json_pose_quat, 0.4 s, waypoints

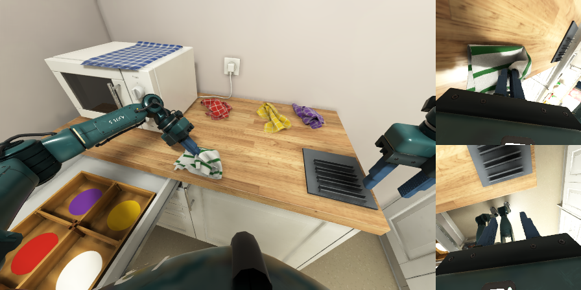R 332 -284 322, 0 0 -100, -18 -98 0, 48. L 505 144 185, -14 -66 -74, -15 -72 67, 8. Base. Head 8 42. Camera 112 12 587, 73 10 -67, 14 -99 0
{"right": {"position": [0.332, -0.284, 0.322], "rotation": [0.001, 0.996, -0.091, 0.000], "gripper": 0.048}, "left": {"position": [0.505, 0.144, 0.185], "rotation": [0.359, 0.928, -0.095, -0.039], "gripper": 0.008}, "base": [0.000, 0.000, 0.000], "head": [0.141, 0.735]}

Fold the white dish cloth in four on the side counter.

{"right": {"position": [0.332, -0.285, 0.322], "rotation": [0.002, 0.996, -0.091, -0.001]}, "left": {"position": [0.506, 0.148, 0.181], "rotation": [0.372, 0.923, -0.094, -0.040], "gripper": 0.007}, "head": [0.144, 0.733]}
